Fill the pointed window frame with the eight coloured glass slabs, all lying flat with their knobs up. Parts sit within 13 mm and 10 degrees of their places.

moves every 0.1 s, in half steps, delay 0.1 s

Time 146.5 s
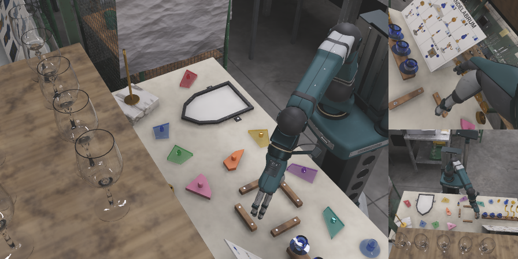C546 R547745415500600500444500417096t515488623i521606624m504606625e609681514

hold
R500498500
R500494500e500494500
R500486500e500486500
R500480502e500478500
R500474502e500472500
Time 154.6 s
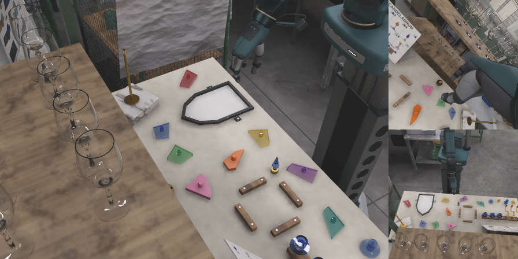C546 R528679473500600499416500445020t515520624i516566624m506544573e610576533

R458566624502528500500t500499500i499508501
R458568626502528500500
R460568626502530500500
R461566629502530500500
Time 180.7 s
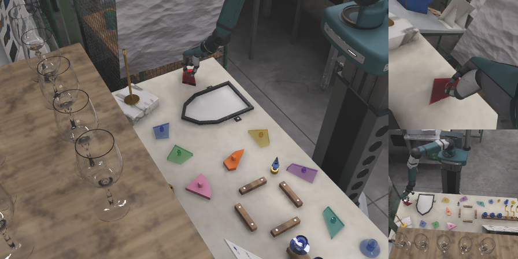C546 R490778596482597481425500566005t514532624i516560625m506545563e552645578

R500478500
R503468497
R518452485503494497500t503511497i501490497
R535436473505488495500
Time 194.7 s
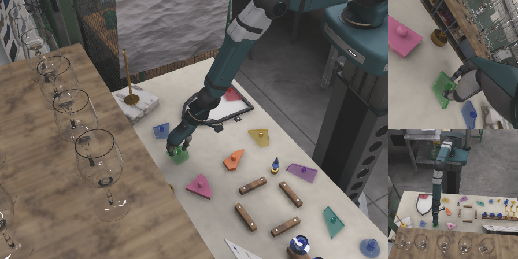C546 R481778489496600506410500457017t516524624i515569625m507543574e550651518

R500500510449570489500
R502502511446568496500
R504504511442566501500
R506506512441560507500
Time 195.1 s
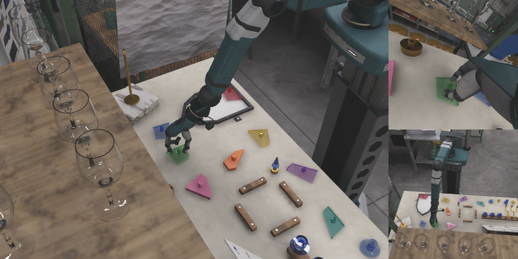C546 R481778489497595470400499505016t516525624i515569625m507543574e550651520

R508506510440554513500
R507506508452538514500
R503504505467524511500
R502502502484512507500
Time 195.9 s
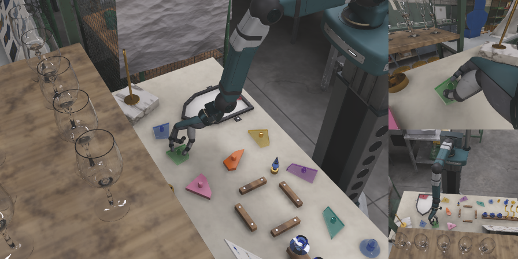C546 R481779490472574439409500541016t516525624i515569625m507543574e549658521

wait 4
R502502502498502502500
R501502504493504505500
R503504505491506504500
R502504502491504504500t500504500i500496500
hold
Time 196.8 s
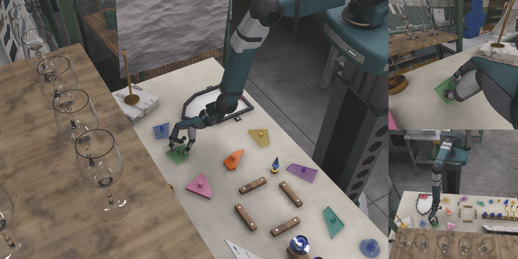C546 R481779490469570436410500544016t516525624i515569625m507543574e549660521

Ri500495500
R502500500500500500500t499504500i500495500
Rt499504500i500495500
Ri500495500
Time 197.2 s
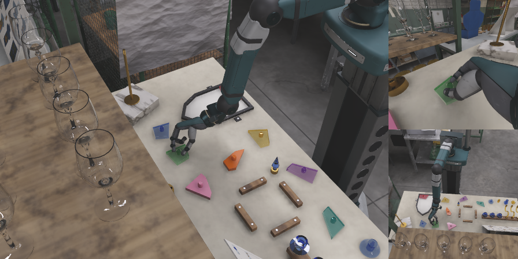C546 R482779490468569435410500544009t516530624i516563625m507543574e549661521

Rt499504500i500495500
Rt499502499i500498499
Rt500506498i501494498m500500499
Rt500509497i501492497m500500497
Rt500505499i501495499
Rt500503499i501496499m500500497
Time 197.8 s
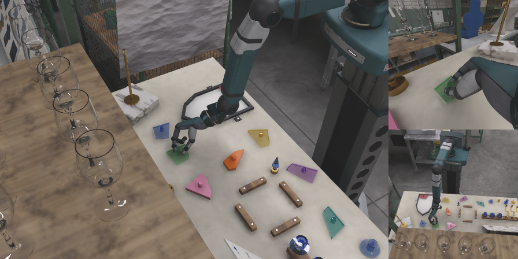C546 R482779490468569435410500544005t516532624i515561625m507544572e549661521

Rm500500497
Rm500500497
R500498500m500500497
R498496500504498499500
R498496500511494496500
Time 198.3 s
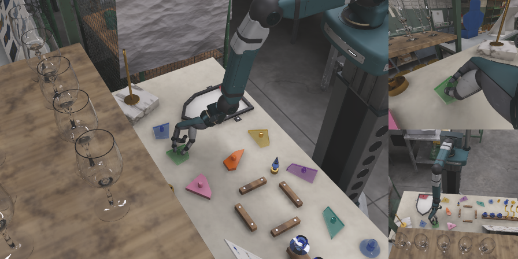C546 R482779490468570436410500544006t516531624i516561625m507544568e549660521

R497494497521488490500t500505499
R497492495532480487500
R493492494542470487500t500506499i500495499m500500499
R493492494548460486500t501507498i501494498m500501498
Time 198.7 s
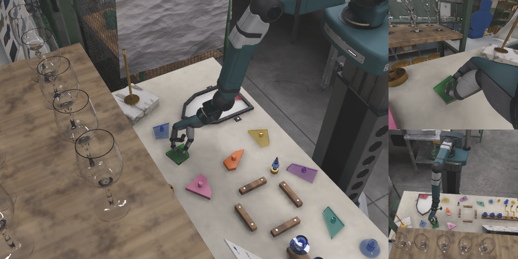C546 R481779490482584449405499531006t515532624i516561626m507544567e549654521

R495494493550454489500i501492497m500500497
R496492491549450492500t501508498i501491497m500500497
R498496491546448498500t501509498i501491497m500501498
R498496491542446503500
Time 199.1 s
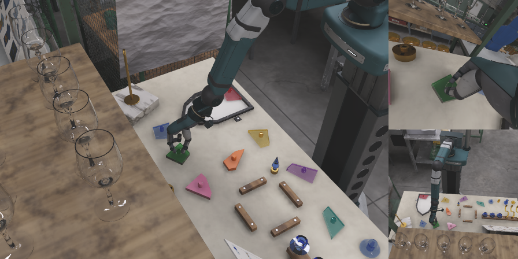C546 R481778490500598478400499496005t516532624i516560625m507544564e550651519

R500498492541444507500t500508498i501492498m500501499
R502498492539444509500t500507498i501493498
R502498492538444515500t500504499i501496499
R504498493537444518500m499499502
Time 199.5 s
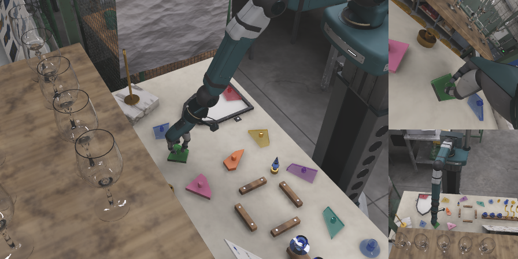C546 R481778489497600506410500457006t516532624i516561625m507545563e551650517

R505500495534446522500
R507502495532450523500t500504499m500499503
R507502495526458522500
R507502497520466521500
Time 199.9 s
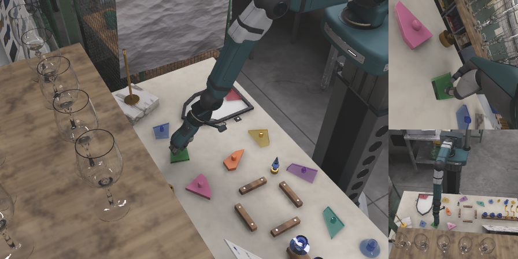C546 R481778489476594524430500428006t516532624i516561625m507544566e551650515

R504504499515478516500
R502504500508486510500t500503499i500497499
Rt500501500i500499500
R502502500502498502500t500499500i500501500
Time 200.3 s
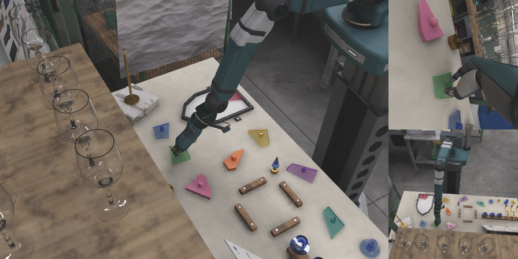C546 R481778489465590527439500421006t516532624i516561625m507544566e552651515

Rt500497500i500503500
R500502500t500495500i500505500
Rt500494500i500507500m500499503
Rt499494500m500498504
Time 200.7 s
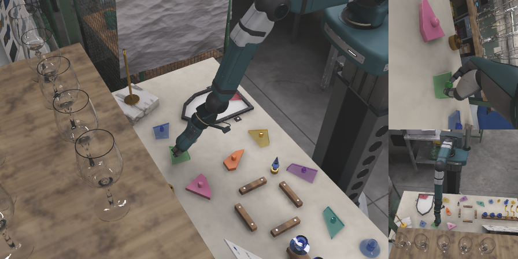C546 R481779489464589527439500420013t516528624i516566626m507544567e552651515

Rt499495500i499503500m500499504
R500500500498502498500m499501505
R498498502493510492500t499500500
R496494501487520485500t500501500m500500502
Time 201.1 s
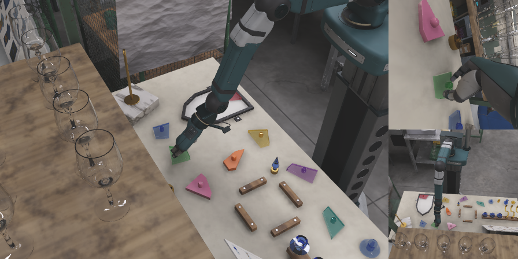C546 R481779489467591526437500422018t515523624i515569626m506543573e552651515

R493494503475540476500i500499500m500500502
R491496504462558469500t500501500m500500501
R492498508454570469500
R494498509451574473500
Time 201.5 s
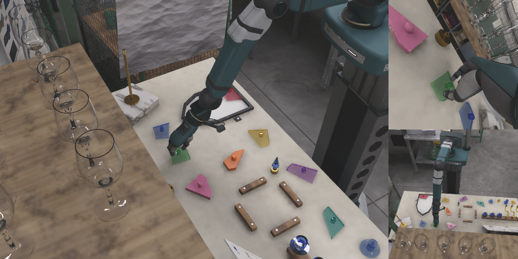C546 R481778489493599510413499451017t515524624i515569626m506543574e551650517

R498498510449576480500
R499500512445574488500
R502502511444572496500
R504504511444564502500
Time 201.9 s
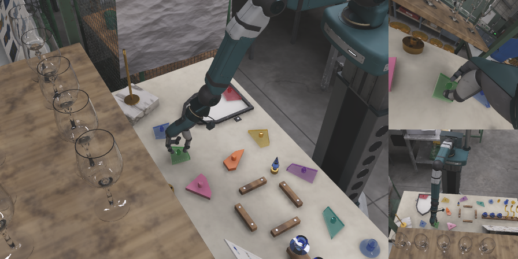C546 R481778490499596473400499502017t515525624i515569626m506543574e550651520

R504504509454548506500
R505504507468530505500
R501502504485514503500
R500500502
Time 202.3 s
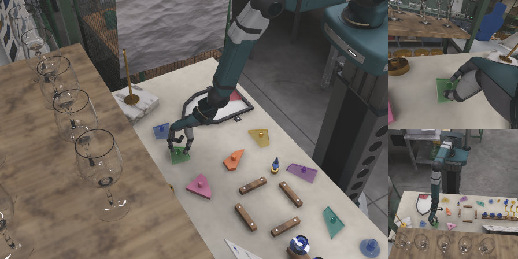C546 R481778490487587452404500527017t515525624i515569626m506543574e549653521

R500500500498500502500
hold
R500500500500500500500
hold
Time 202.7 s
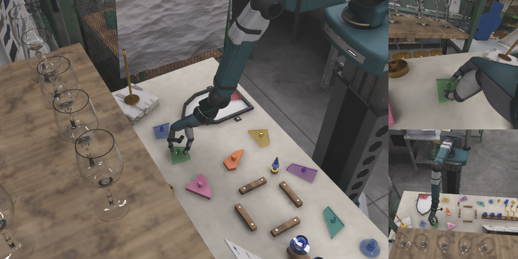C546 R481778490486586452404500528017t515525624i515569626m506543574e549653521

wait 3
R498502500504496499500
R496502499507494497500t500504500i500494500
R498502500
Rt500504500i500494500
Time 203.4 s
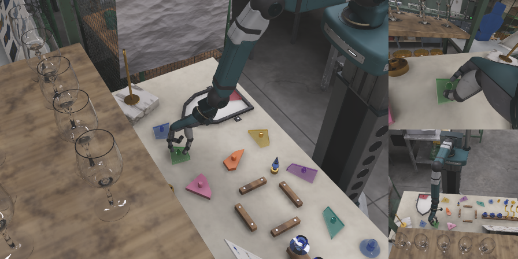C546 R481779490488588454403500525014t515526624i515566626m506543574e549653521

Rt500504500i501494500
Rt500504500i501494500
Rt500504500i501494500
Rt500501500i500497499
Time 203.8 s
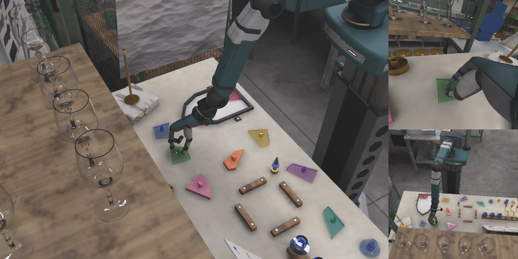C546 R481779490488588454403500525007t516530625i516560626m506543574e549653521

Rt500505499i501494498m500500499
Rt500507498i501492497m500500497
Rt500504498i501495498
Rt500504499m500500497
Rm500500497
Rm500500497
hold
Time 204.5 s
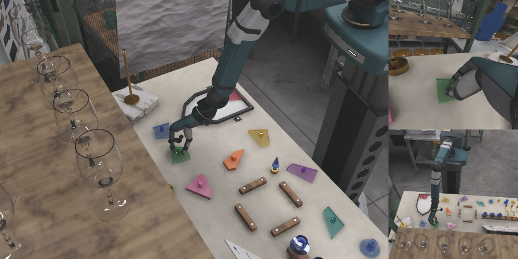C546 R481779490488588454403500525006t516530624i516559625m506544570e549653521

R500498500502498500500i500495499m500500498
R498498500504496499500
R498496500509492498500
R498496498517484498500
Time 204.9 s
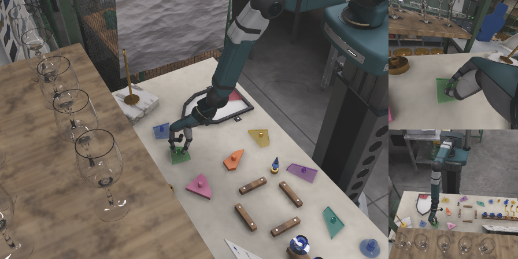C546 R481779490490589456403500523007t516530624i516559626m506544568e549652521

R497496495525474497500
R495496493533464497500
R495494493539454499500t500506498i501494498m500500499
R499496494541450501500t500507498i501493498m500501498
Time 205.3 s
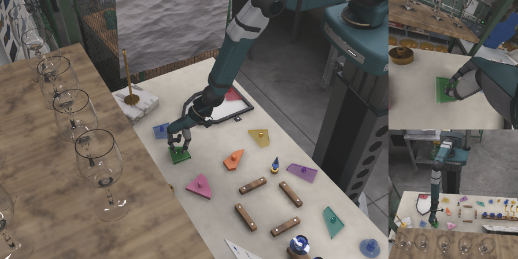C546 R481778490499596473400499502007t516530624i516559626m506544567e550651520

R500496492538450504500t500508498i501492497m500500497
R500498492531456507500t500507498i501493498m500500497
R501498494525464508500t500506498i501495498m500500498
R503498497517476506500t500504499i500496499m500501500
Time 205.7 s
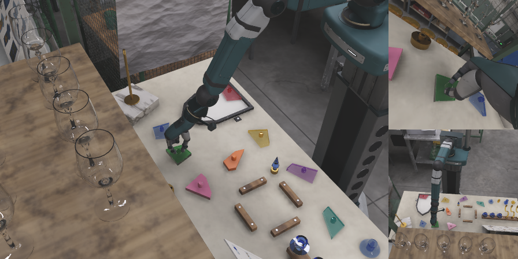C546 R480778489500600498405500469006t516530624i516559625m506544564e550651518

R500498498509486504500m500500502
R500500498504492501500i501496499
R500500500
R500498500500500500500
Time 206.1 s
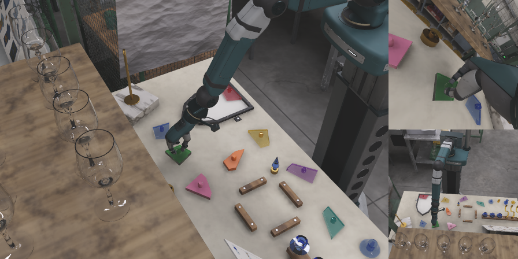C546 R481778489498600505408500460007t515530624i516559626m506544566e550650518

R500498500500500500500
hold
hold
R500502502
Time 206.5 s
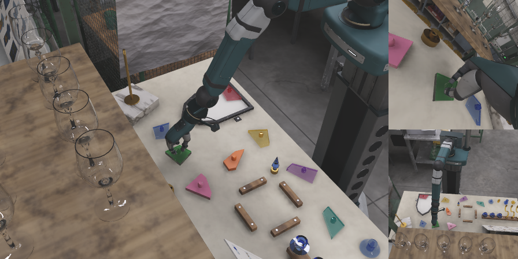C546 R481778489498600505409500460007t515530624i516559626m506544566e550650518

R500504502t500503499i500497499m500500501
Rt500501500i500499500m500500501
Rt500499500i500501500m500500499
Rt500497500i500503500m500500499
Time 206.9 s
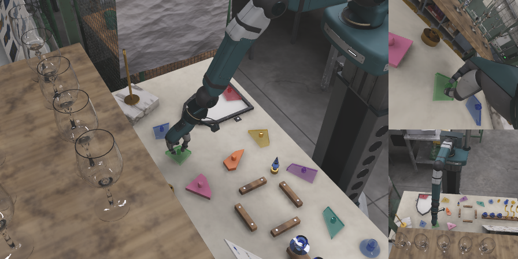C546 R481778489498600505408500460008t515529624i516560626m506544566e550651518

hold
hold
Rt500506500i500495500m500499509
Rt500506500i500495500
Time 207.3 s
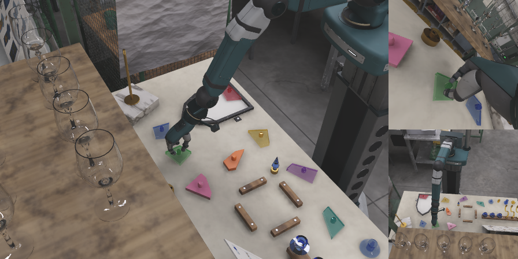C546 R481778489498600505408500460010t515528624i516561626m507543567e550651518

Ri500494500
Rt500502500i500497499
Rt500506498i501493497m500501498
Rt501510497i502489496m500500497
Rt501511497m500500497
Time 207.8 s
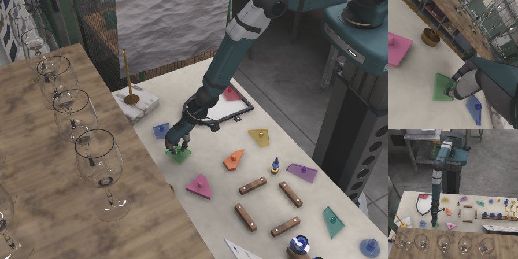C546 R481779489498600505408500460006t515530624i516558625m507544572e550651518

Rt501511497i502489496m500500497
Rm500500497
Rm500500497
Rm500500497
R500498500
R500494500m500500497
R500488500
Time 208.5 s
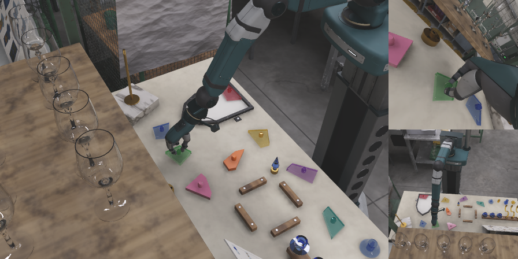C546 R481778489498600505408500460006t515530624i516558625m507544567e550651518

R500480500m500500497
R502472502
R513454513500502500500
R526440530500504500500m500501498
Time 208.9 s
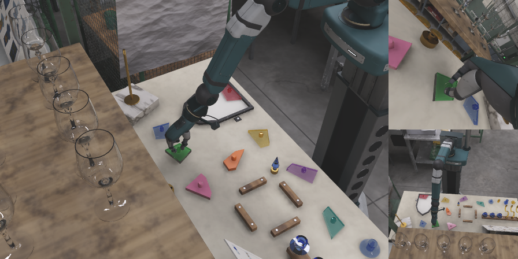C546 R481774490498600505408500460006t515530624i516558625m507544564e551644518

R549442556500508500500
R570456579500510500500
R582470594500514498500
R585480599500516498500
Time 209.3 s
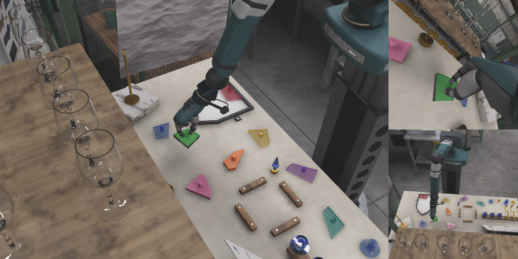C546 R492763502497600504406499465006t515530624i516558625m507545563e553628525

R586488601500518498500
R586496603500518498500
R586502603500520498500
R586510603500522500500
